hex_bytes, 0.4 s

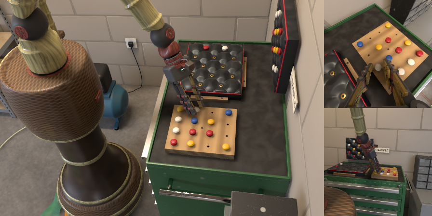R 25 870 788, 33 87 -37, -74 0 -67, 36. Camera 899, -8 74 67, 99 11 0

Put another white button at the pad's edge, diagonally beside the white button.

802806803800800800FFE
